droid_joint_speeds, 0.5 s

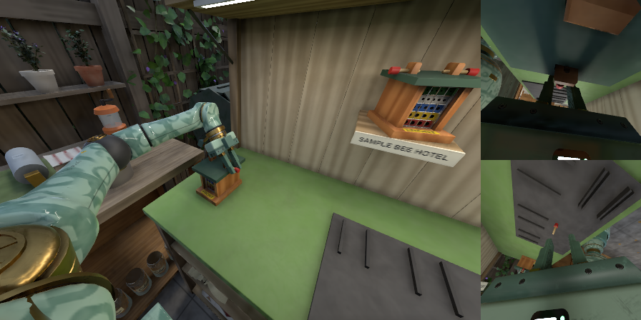R joints 123 78 -107 89 -93 110 -154, 455 -418 1043, 0 48 -88, -76 -57 -31, 30. L joints 85 60 -70 80 -98 106 71, 527 318 992, -5 -58 -81, 100 -8 0, 24. Torso joints 288. Base. Head 34 34. Camera 160 49 1341, 68 46 -57, 56 -83 0

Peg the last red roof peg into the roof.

[0.00, 0.00, 0.00, 0.00, 0.00, 0.00, 0.00, 0.72, 0.23, -0.11, -0.20, 0.30, -0.51, 0.11, 0.38, 0.78, 0.000, 0.000, 0.000, 0.000, 0.00, 0.00]
